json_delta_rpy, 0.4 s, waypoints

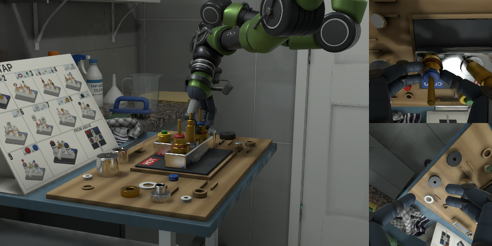R 548 -314 164, 0 0 -100, -75 66 0, 47, tips 0 -33 130, 12 32 130, -12 32 131. L 479 -79 79, 0 -1 -100, 10 100 -1, 26, tips 0 23 130, 12 -19 131, -12 -21 131. Base. Camera 52 1174 379, 34 -92 -21, -94 -35 0

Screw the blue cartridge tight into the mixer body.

{"right": {"position": {"x": -0.6, "y": -0.1, "z": 0.2}, "thumb": {"thumb_x": 0.0, "thumb_y": -0.5, "thumb_z": 0.4}, "index": {"index_x": 0.0, "index_y": 0.4, "index_z": 0.2}, "middle": {"middle_x": 0.0, "middle_y": 0.2, "middle_z": 0.3}}, "left": {"position": {"x": -0.5, "y": 0.4, "z": 1.1}, "rotation": {"roll": 0.3, "pitch": 0.5, "yaw": -23.4}, "grip": 0.05, "thumb": {"thumb_x": 0.0, "thumb_y": -9.7, "thumb_z": -4.6}, "index": {"index_x": 0.0, "index_y": 7.0, "index_z": -3.4}, "middle": {"middle_x": 0.0, "middle_y": 8.2, "middle_z": -3.0}}, "base": {"forward": -0.1, "left": -0.1, "turn_left": 0.0}}
